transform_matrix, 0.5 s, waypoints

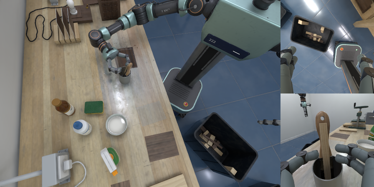R 486 -405 127, 26 96 -10, 97 -26 1, 30, tips 0 -25 129, 12 23 131, -12 23 130. L 411 361 184, 0 0 -100, 0 -100 0, 126, tips 0 75 145, 12 -74 147, -12 -74 147. Camera 811 -185 750, -36 -11 -92, -50 86 9
right matrix: 0.018 0.966 0.259 0.486 0.096 -0.260 0.961 -0.405 0.995 0.008 -0.097 0.127; gripper: 0.030; thumb: 0.000 -0.025 0.129; index: 0.012 0.023 0.131; middle: -0.012 0.023 0.130
left matrix: 1.000 0.000 -0.002 0.411 0.000 -1.000 0.000 0.361 -0.002 0.000 -1.000 0.184; gripper: 0.126; thumb: 0.000 0.075 0.145; index: 0.012 -0.074 0.147; middle: -0.012 -0.074 0.147

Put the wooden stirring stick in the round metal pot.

right matrix: 0.013 0.968 0.252 0.443 0.089 -0.252 0.964 -0.474 0.996 0.010 -0.089 0.149; gripper: 0.031
left matrix: 1.000 0.000 -0.001 0.411 0.000 -1.000 0.000 0.361 -0.001 0.000 -1.000 0.185
